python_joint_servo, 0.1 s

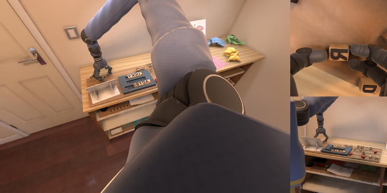R joints -65 132 30 91 -49 15 50, 782 -541 27, 1 -1 -100, 17 98 -1, 38, tips 0 -31 159, 15 29 160, -15 29 160. Torso joints 740. Base. Head -59 51. Camera 97 -73 709, 32 -54 -78, -86 -52 0
arm.servo_j([-1.130, 2.310, 0.531, 1.586, -0.862, 0.266, 0.878])
arm.gripper.move(0.038)
arm.move_thumb(0.000, -0.031, 0.159)
arm.move_index(0.015, 0.029, 0.160)
arm.move_middle(-0.015, 0.029, 0.160)
torso.move(0.740)
base.move(0.000, 0.000, 0.000)
head.move(-1.026, 0.889)

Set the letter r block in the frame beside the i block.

arm.gripper.move(0.036)
arm.move_thumb(0.000, -0.028, 0.159)
arm.move_index(0.015, 0.027, 0.160)
arm.move_middle(-0.015, 0.027, 0.160)
head.move(-1.024, 0.889)
